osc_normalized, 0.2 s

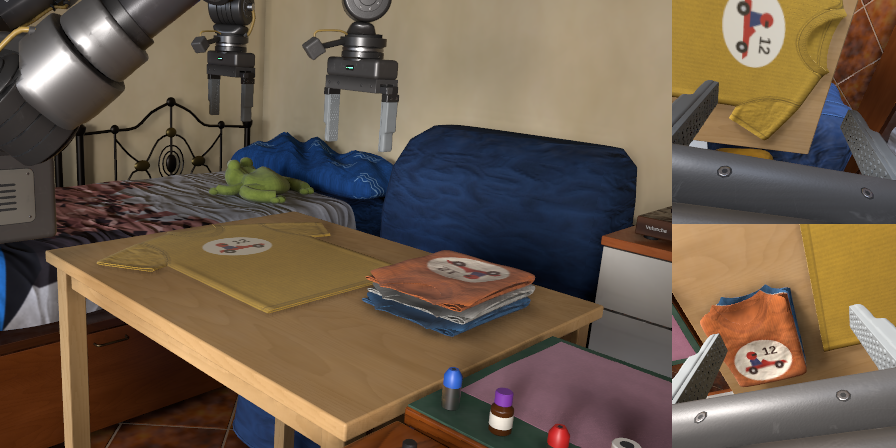R 543 -324 1057, 0 0 -100, -1 100 0, 110. L 598 120 1051, 0 0 -100, 1 100 0, 110. Base. Camera -205 -1117 1193, 65 72 -24, 75 -66 5

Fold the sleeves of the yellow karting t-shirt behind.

[-0.021, 0.032, -0.034, 0.000, -0.001, 0.089, -0.93, -0.052, 0.021, -0.043, 0.001, 0.001, -0.089, -0.93, 0.000, 0.000, 0.000]
